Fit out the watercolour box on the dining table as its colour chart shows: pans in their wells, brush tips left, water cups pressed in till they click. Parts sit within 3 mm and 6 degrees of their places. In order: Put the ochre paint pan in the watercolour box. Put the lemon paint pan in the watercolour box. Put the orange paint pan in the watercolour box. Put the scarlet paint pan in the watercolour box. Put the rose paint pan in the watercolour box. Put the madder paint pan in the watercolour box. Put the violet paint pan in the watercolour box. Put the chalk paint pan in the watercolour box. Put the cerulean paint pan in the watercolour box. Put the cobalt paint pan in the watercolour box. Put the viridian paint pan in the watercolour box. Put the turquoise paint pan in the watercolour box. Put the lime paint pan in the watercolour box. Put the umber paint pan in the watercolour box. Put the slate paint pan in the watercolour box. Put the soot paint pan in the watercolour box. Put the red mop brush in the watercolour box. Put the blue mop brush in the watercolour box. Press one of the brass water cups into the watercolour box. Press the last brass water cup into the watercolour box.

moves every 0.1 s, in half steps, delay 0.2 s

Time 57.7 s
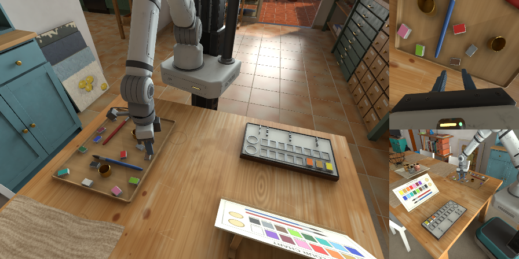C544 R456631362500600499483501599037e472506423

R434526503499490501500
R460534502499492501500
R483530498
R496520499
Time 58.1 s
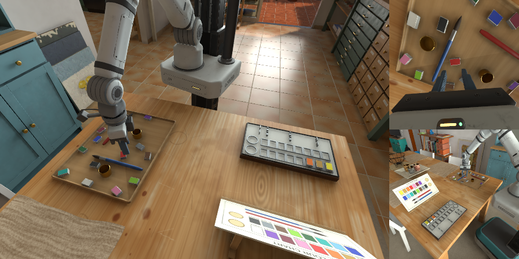C544 R439635363500600500475501597037e463511422

R501510499
hold
R500504497
hold
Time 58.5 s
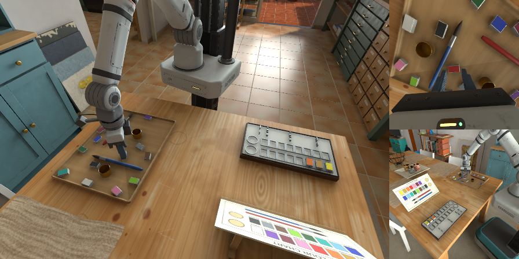C544 R437638363500600499474500596037e462512421

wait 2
R499512499
R499520499
R499522499
R501518499
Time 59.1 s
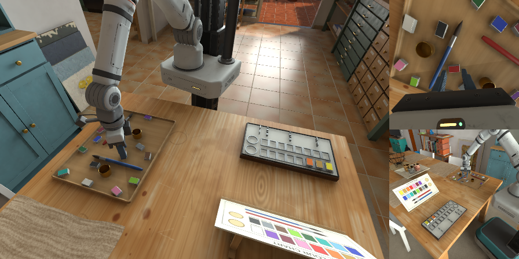C544 R437639363500600499474500596037e462513420

R501514499
hold
R500506497
hold
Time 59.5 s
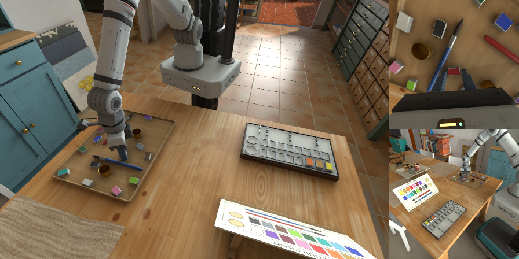C544 R437642363500600500474500597037e462514419

hold
hold
R500502500501500499491
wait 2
R500504497
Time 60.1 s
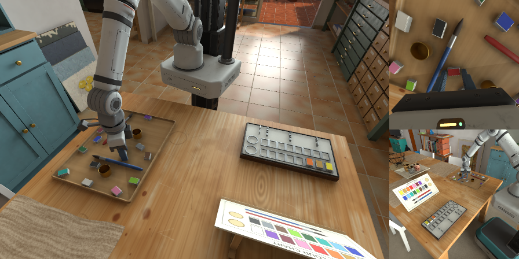C544 R437642363500600500474500597033e461514419

hold
hold
R500498500
R500490500
R504474498
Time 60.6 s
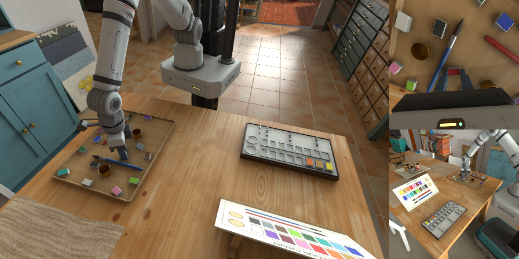C544 R437642363500600500474500597030e461514419

R514458496500504500500
R537454495500508500500
R563462495500508500500
R585476492500510500500
